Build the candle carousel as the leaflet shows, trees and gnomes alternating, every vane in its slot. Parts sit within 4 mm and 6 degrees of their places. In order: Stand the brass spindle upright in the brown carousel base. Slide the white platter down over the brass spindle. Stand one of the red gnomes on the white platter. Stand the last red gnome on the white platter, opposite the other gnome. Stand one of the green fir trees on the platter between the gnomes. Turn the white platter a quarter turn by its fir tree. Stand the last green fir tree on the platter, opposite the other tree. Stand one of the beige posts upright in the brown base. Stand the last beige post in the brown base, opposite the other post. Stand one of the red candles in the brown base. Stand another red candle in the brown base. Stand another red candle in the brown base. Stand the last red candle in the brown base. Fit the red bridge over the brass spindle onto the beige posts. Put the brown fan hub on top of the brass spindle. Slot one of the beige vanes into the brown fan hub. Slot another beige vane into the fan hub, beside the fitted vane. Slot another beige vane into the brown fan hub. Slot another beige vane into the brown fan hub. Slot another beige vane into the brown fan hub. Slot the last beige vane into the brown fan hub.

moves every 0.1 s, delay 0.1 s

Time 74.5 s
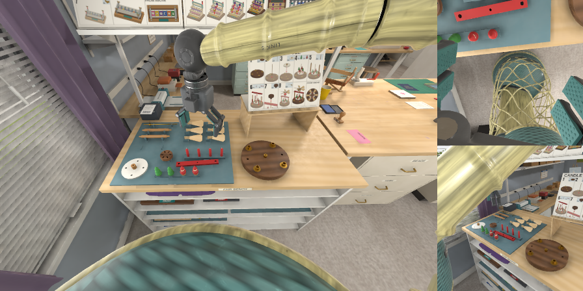C546 R485583352500600500592500462112e596503312

hold
B500500505
B500500517
B500500532
R498500500 B500500547
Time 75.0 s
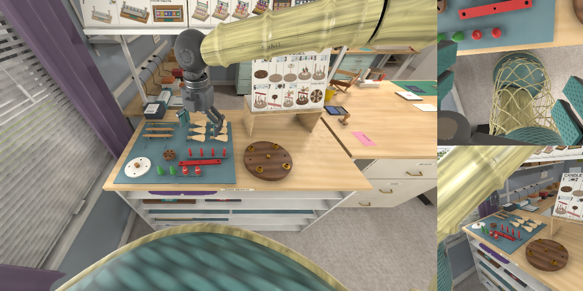C546 R485583352500600501592501462112e597503311

R497500500 B500500558
B500500566
R499500500 B500500569
B500500569
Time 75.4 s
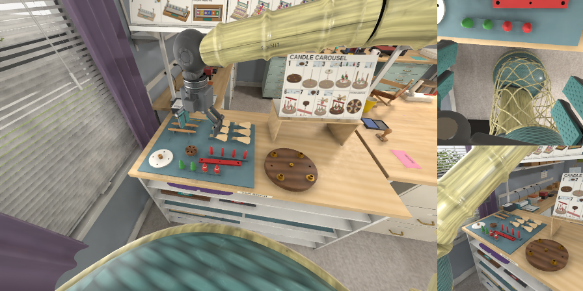C546 R485583352500600500592500462112e598503310

B500500564
B500500554
B500500541
B500500527
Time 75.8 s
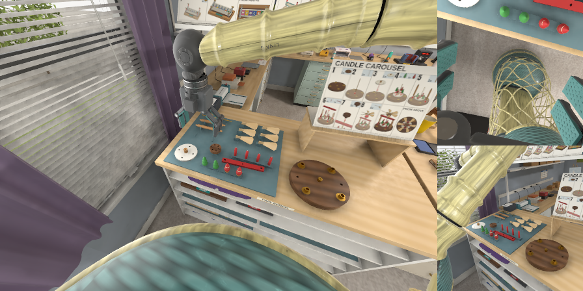C546 R485583352500600500592500462112e597503311

R502500500
R502500500
hold
hold
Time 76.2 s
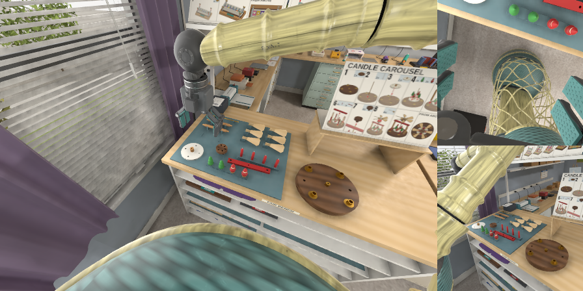C546 R485583352500600501592500462112e596503313

hold
R499501502502504501460
R500501504505509502460
R500502505507512502461
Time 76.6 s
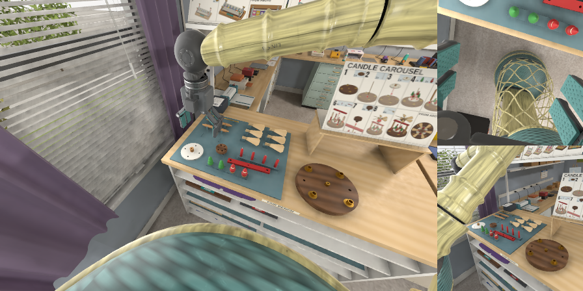C546 R485583353499600503591502458100e596503312

R500503506508514503500
R500503507509515504500
R500503508509516504500
R500502508509516504500
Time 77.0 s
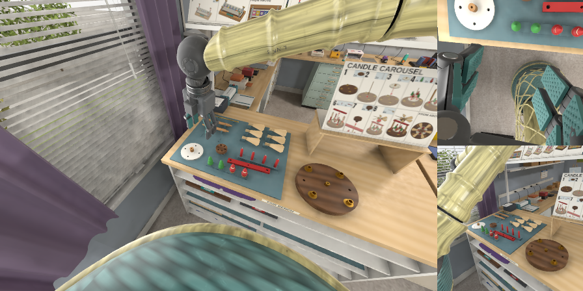C546 R485584355497599514581511443070e596498308

R499502508509515504500
R500503507509515504500
R501503508510515505500
R501503508510515505500
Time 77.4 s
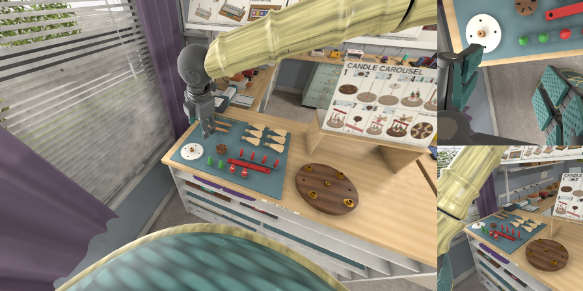C546 R485586359496595529562526426070e594491304

R500503509510515505500
R500504509510514506500
R501504509511514506500
R502503510511513506500
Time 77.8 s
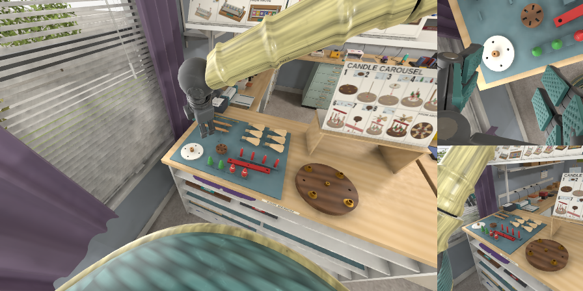C546 R485588363496589545542542420070e590485300

R502504510511513507500
R502505512511513508500
R502506512512512508500
R503506513512511508500
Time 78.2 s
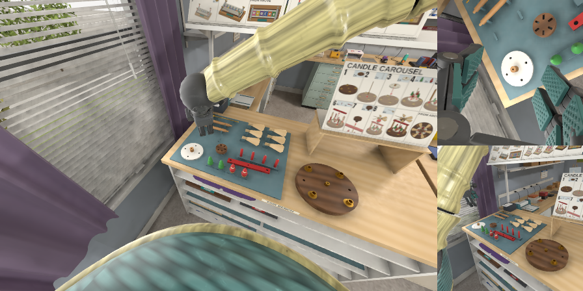C546 R486590368497580559521559422070e584481297

R503506514512511509500
R503507515513510510500
R504507517513508510500
R505508518513507510500
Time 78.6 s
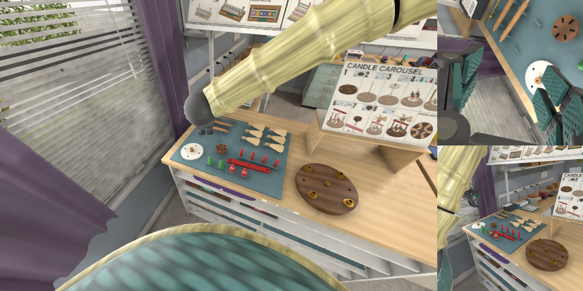C546 R487592375497568574500574432070e581482300

R506509520514506511500
R506511522514503512500
R507512523514501513500
R509512524513499514500
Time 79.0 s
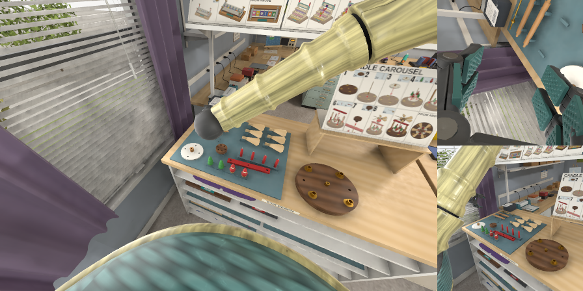C546 R490596384492551586482584449070e585492308

R509513526513497514500
R510513529513495513500
R510515531511494513500
R511516533510492514500
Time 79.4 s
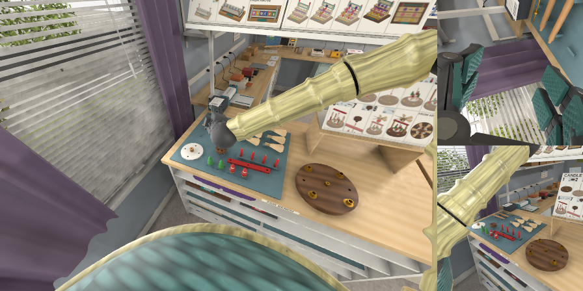C546 R494602396479532593467587463070e599512317

R512516535509490514500
R514517537507488513500
R514518539505487513500
R514519541502486512500
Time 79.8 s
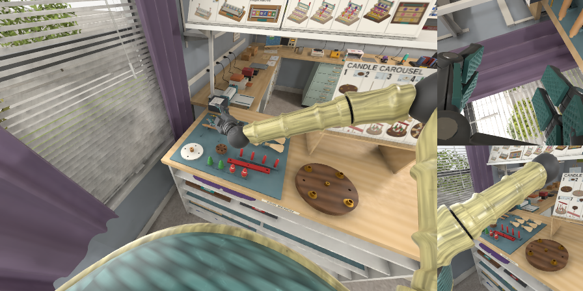C546 R499609411461515591455583466070e616538320

R514519543498485511500
R514517542494486510500
R513515540491487508500
R511513536488488506500
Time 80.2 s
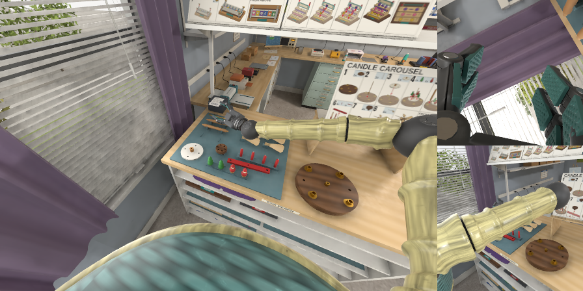C546 R504616429441512580450573452070e628564318

R509511532486489504500
R507508527484491503500
R506506524483492502500
R504506522483493501500
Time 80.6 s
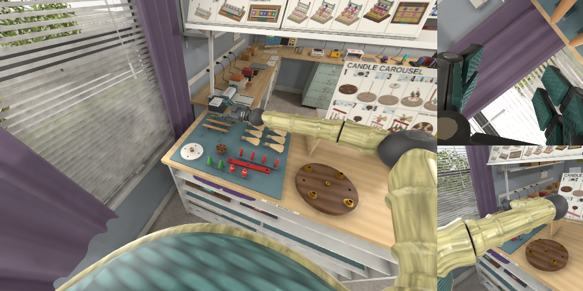C546 R507621442429525566455557431070e628577319

R504506521483494500500
R504506519482495499500e476482515
R505505518482497497500e473479516
R506506517482498496500e470477516
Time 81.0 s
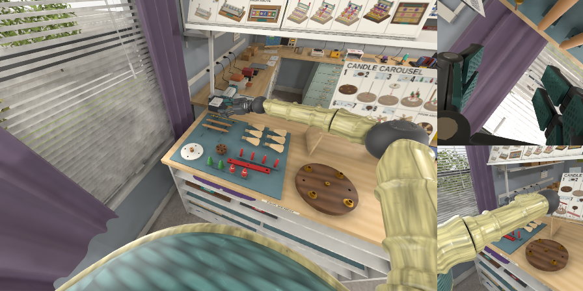C546 R509624451424540551462536415070e620573324

R507507517482499495500e467478516
R507506517483501494500
R507507516483502493500
R508507515485503493500
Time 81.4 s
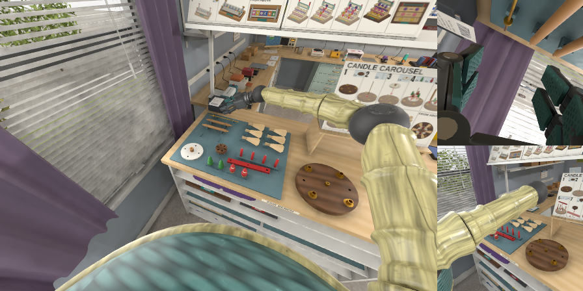C546 R512627458427557537464514408070e606564331

R508506514487503493500
R506505511490503493500
R504504507493503495500
R502502503497502497500
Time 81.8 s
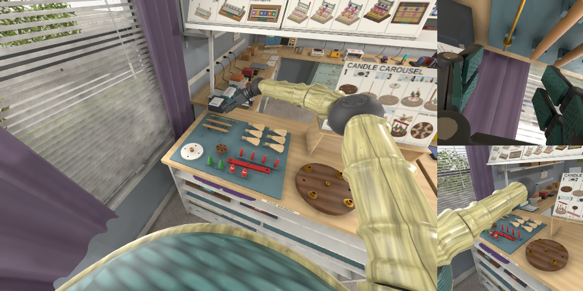C546 R515630463433569528462501408070e592561336

hold
R500499500
hold
hold
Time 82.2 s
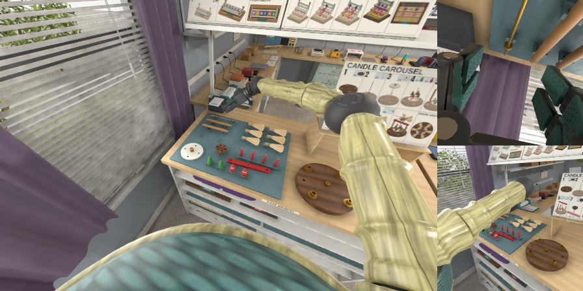C546 R516630464435571528460500408070e589560337

hold
R495509503500500500460
R488520506
R482529509
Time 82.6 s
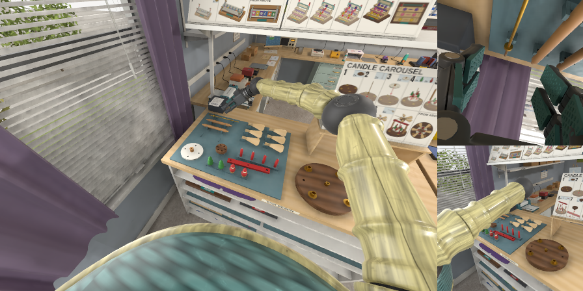C546 R514632465435571528460500408060e588561338

R482532510500500499500
R484530509
R486526507
R489522505
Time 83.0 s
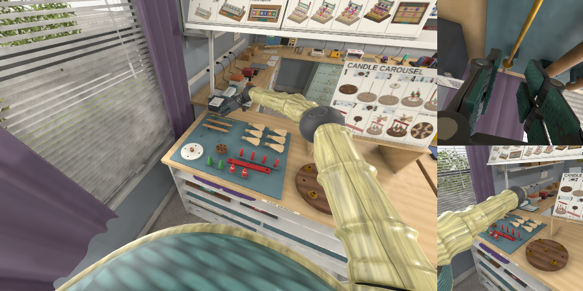C546 R507645469435571527461500408030e577572341

R492517504
R495512502
R497507500
hold
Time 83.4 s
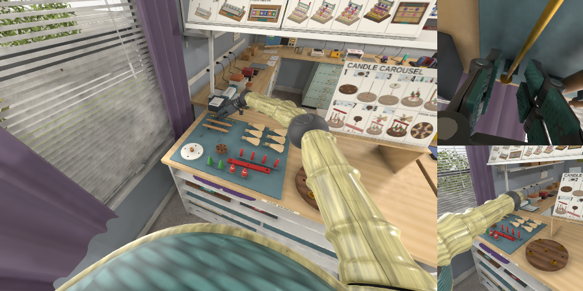C546 R504652470435571528461500408030e570579342

R500501500
hold
R500500500500500500470
R500499500
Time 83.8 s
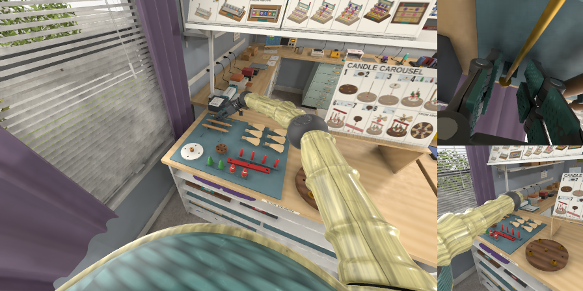C546 R504653470436571528460500408029e570580342

hold
hold
hold
hold
R500489500
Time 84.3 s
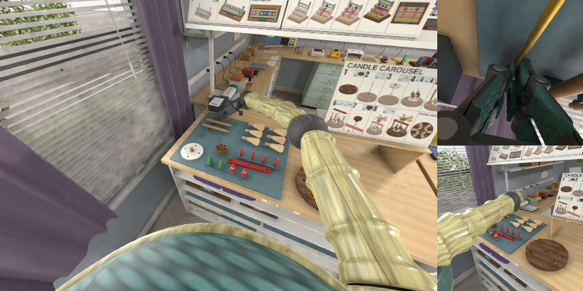C546 R504653470436571528460500408005e570580342

R501478500e507486499
R508472497499501499500e515479498
R516472492498501497500
R527470485497501493500
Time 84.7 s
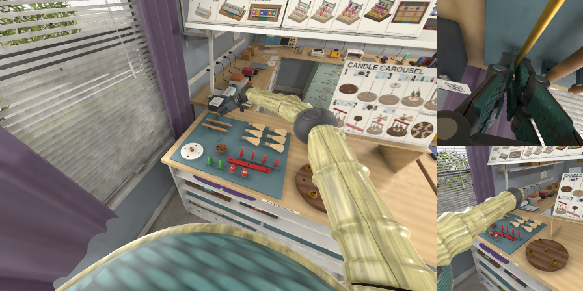C546 R507644469437572528459500409005e573574341

R533472477495502489500
R537474470494503487500
R538478466493503486500e520441484
R538482463492503486500e516445482
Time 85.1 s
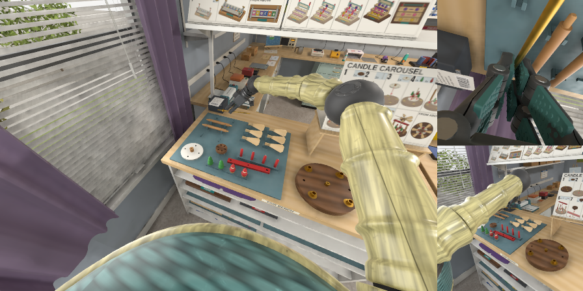C546 R521633459450583526456501410005e585551337

R538485461491503486500e510447480
R539487458491504486500e507449480
R537489457492504486500
R536490457492503486500
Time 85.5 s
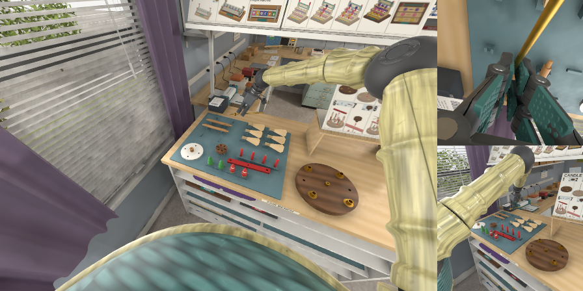C546 R537627441469593518451501413005e591528328

R535491457491503487500
R535491457490504487500e494464481
R534491457490504486500e492467482
R534491457491503486500e490469483
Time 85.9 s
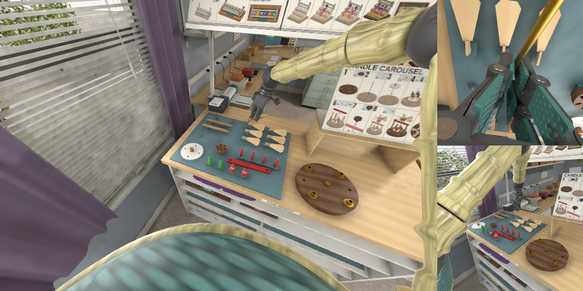C546 R552623423487599508446500416005e591509319

R534491457491503487500e489470483
R535491457490503487500e488473484
R535491457490504487500e487475485
R534491457490504487500e487477486
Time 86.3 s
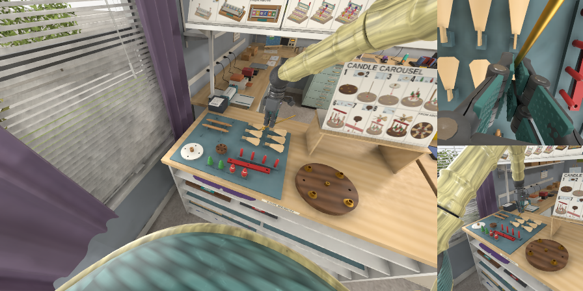C546 R567619404506600496442500418005e587496311

R534491456490503487500e486479486
R535491457490503487500e486482487
R535491457489504487500e487484489
R535492457489504488500e487486491
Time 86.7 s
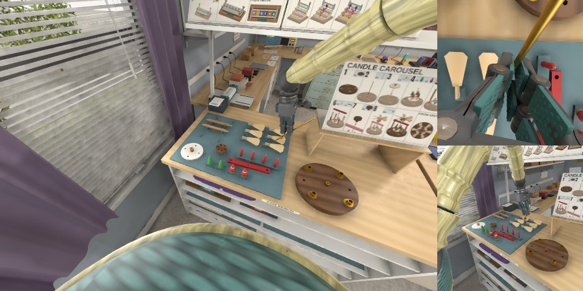C546 R582615385523596482438500422005e583486304

R535494457489504488500e487488492
R534497457489504488500e487492495
R534500457489503488500e487495498
R535504458489503488500e488499502
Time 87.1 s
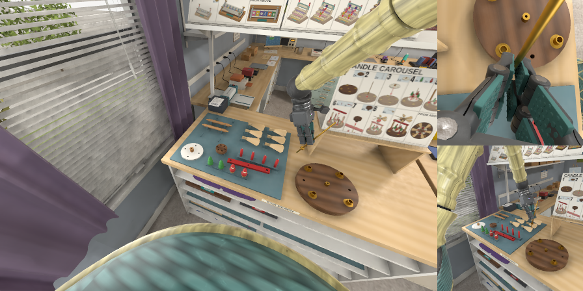C546 R597614366537587467433500425005e578481300

R534508460489504488500e489504507
R530515466490503489500e490510513
R526520472491502491500e491515517
R519519480494502494500e495514515
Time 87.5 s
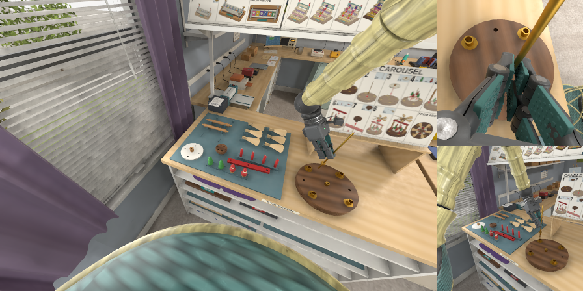C546 R609618352547576454430500428005e574482302

R513516487497501497500e500510510
R506509494e501505505
Re500501501
hold
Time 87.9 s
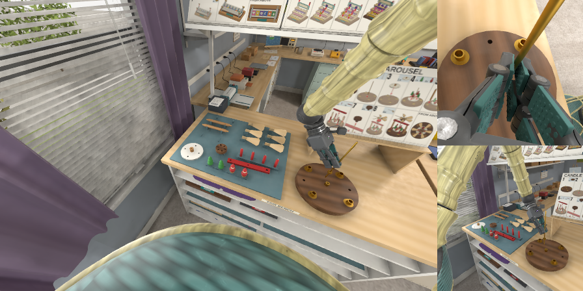C546 R615624345550570449429500430005e574486306

hold
R505504493
R510508488
R509509489
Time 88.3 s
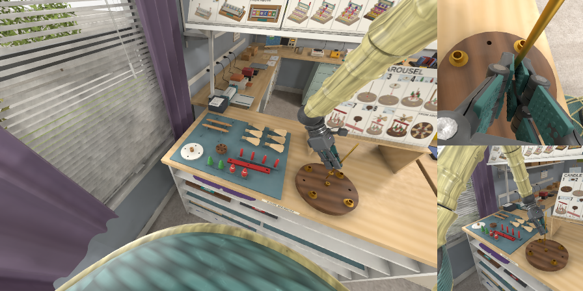C546 R617625343550570449429500430005e574486306

R505507494e507502500
R502504498e506501500
Re502500500
hold
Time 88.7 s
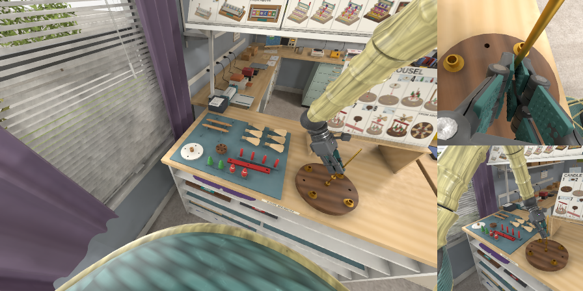C546 R619628341550570449429500430005e576487306

hold
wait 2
R499502499
R499504499
R500505500
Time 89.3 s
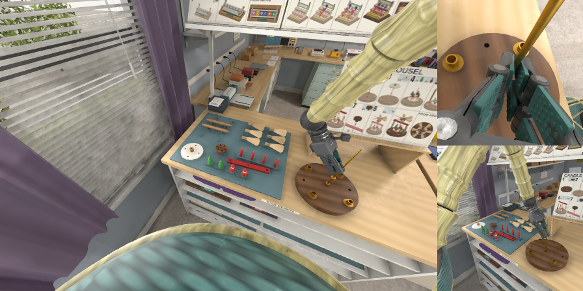C546 R619629341550570449429500430005e576487306

R500505501
R500505500
R500504500
R499504500501500501500
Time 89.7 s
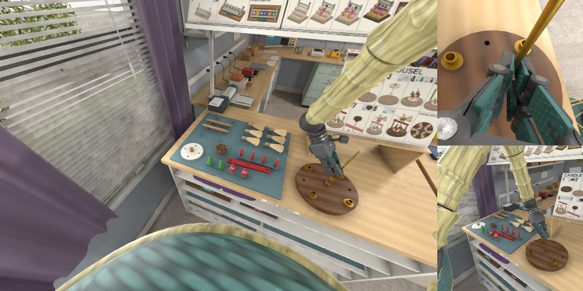C546 R619631341550570449429500430005e576489308

R499505500
R500505500
R500505500
R499505500
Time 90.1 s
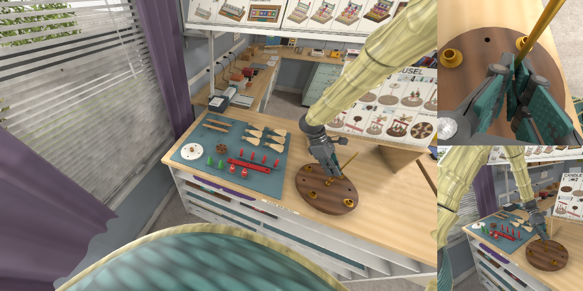C546 R619633341549571450429500430005e577490309

R499505500
R500504500
R500504500
R500505500
